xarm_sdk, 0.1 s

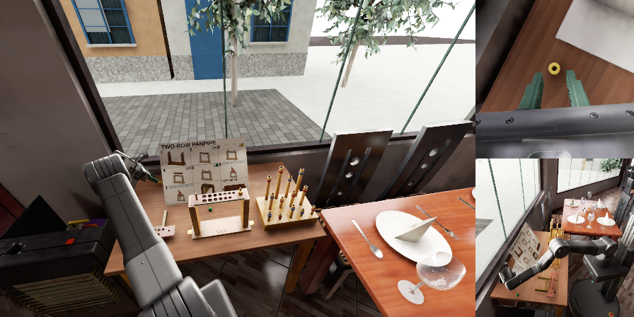R 825 -43 53, 9 -52 -85, -99 -17 0, 31. Base. Camera -91 -44 766, 70 -41 -59, -51 -86 0
arm.set_servo_cartesian([825.0, -42.9, 53.4, -179.9, -32.1, -80.4])
arm.set_gripper_position(239)
base.move(0.0, 0.0, 0.0)

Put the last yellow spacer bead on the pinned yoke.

arm.set_servo_cartesian([826.3, -48.2, 45.9, -180.0, -32.1, -80.4])
base.move(0.0, -0.1, 0.0)
